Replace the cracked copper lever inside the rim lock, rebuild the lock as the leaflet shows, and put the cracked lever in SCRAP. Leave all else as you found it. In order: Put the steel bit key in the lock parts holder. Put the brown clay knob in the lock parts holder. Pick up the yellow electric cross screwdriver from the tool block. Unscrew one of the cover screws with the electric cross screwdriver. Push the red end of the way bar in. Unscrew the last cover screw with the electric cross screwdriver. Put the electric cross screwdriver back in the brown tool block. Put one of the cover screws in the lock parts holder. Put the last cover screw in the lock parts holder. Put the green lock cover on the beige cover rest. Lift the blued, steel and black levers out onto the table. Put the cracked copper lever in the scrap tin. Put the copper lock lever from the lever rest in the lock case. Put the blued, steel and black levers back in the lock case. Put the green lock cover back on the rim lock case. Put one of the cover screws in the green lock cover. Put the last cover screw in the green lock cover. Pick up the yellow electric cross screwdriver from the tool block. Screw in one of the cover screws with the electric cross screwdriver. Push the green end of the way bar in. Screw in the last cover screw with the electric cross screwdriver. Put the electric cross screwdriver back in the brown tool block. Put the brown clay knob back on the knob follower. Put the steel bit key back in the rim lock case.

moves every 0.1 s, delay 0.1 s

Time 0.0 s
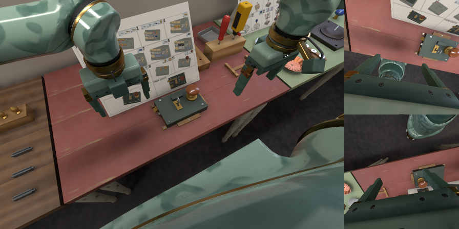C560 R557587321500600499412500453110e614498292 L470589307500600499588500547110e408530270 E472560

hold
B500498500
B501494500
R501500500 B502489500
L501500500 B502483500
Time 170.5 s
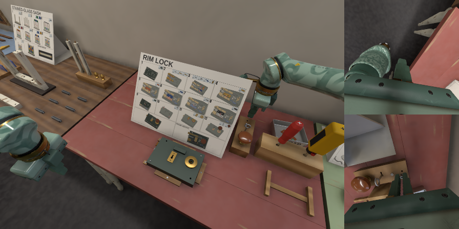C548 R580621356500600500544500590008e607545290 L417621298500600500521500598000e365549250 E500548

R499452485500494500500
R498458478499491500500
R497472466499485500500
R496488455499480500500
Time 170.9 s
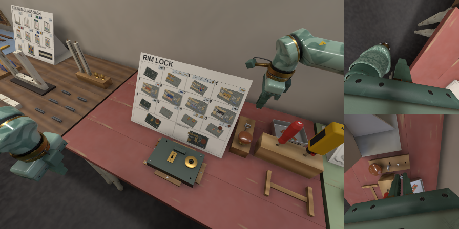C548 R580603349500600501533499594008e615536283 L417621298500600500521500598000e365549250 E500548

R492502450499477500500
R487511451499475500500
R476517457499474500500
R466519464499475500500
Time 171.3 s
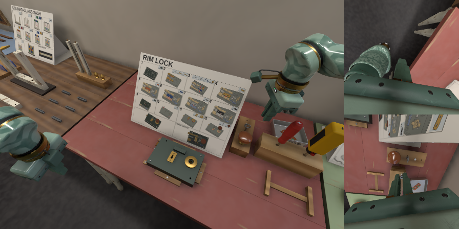C548 R576603331500600501504499600008e622536275 L417621298500600500521500598000e365549250 E500548

R457519470499475500500
R452518474499475500500
R451518476499475500500
R451518476500475500500
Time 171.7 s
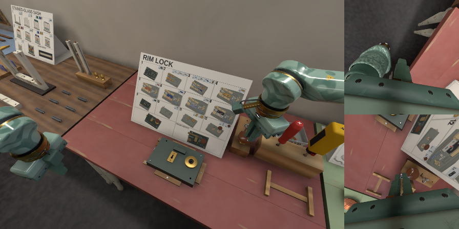C548 R559611318500600500468500595008e619539279 L417621298500600500521500598000e365549250 E500548

R451517476500475500500
R451517476500476500500
R451517476500476501500
R452518476500476501500
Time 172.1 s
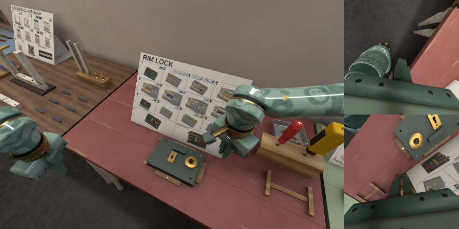C548 R536619307501600500432500574008e601544294 L417621298500600500521500598000e365549250 E500548

R456518478500477500500
R461517481500480500500
R472513487500486501500
R484510492500492501500
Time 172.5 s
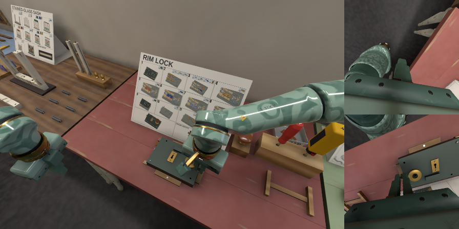C548 R518627298501600500413500549008e586548301 L417621298500600500521500598000e365549250 E500548

R494505497
hold
hold
hold
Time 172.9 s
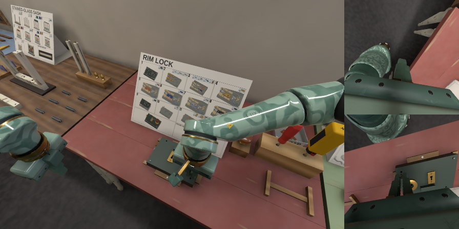C548 R515629297500600500411500545008e584549301 L417621298500600500521500598000e365549250 E500548

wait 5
R500501499
R500503499
R501505499
R501506499
R501505499
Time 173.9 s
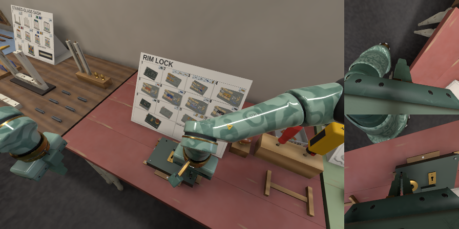C548 R515631296500600500411500545008e584551301 L417621298500600500521500598000e365549250 E500548

R500505499
R500505500
R500506500
R500500500
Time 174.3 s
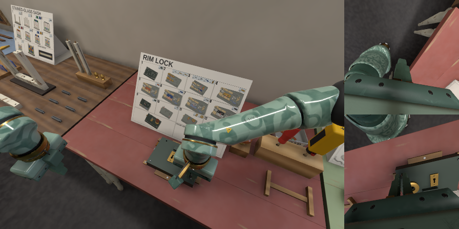C548 R515632296500600500411500545008e584552301 L417621298500600500521500598000e365549250 E500548

hold
hold
hold
hold
hold
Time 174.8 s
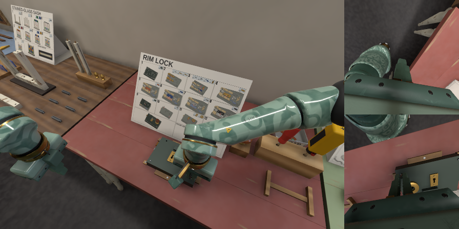C548 R515632296500600500411500545008e584552301 L417621298500600500521500598000e365549250 E500548

hold
R500499499
R500498499
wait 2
R500501500
R500504500
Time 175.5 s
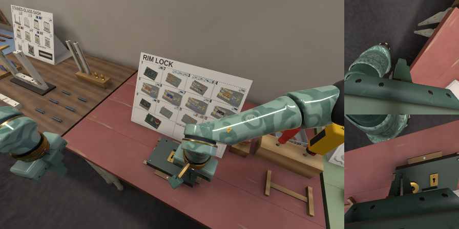C548 R515632296500600500411500545008e584551301 L417621298500600500521500598000e365549250 E500548

R500505500
R500500500
hold
hold
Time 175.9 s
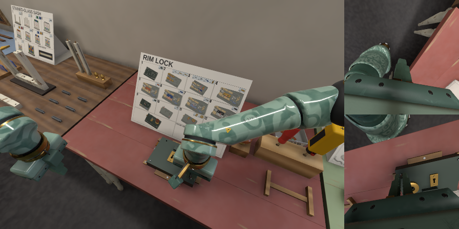C548 R515632296500600500411500545008e584552301 L417621298500600500521500598000e365549250 E500548

R500499499
hold
hold
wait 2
R500499499
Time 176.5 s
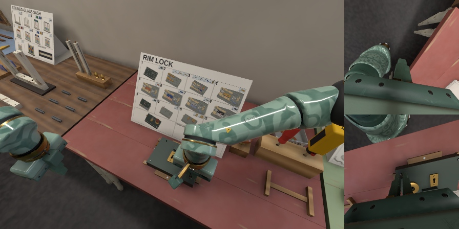C548 R515632296500600500411500545008e583552301 L417621298500600500521500598000e365549250 E500548

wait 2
R500502499
R500504499
R500500500
hold
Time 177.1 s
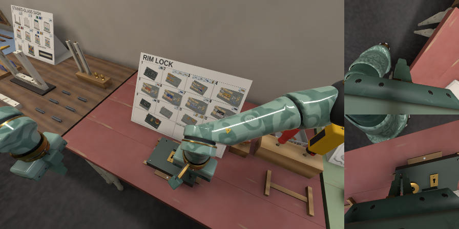C548 R515632296500600500411500545008e583552301 L417621298500600500521500598000e365549250 E500548

hold
R500499499
hold
hold
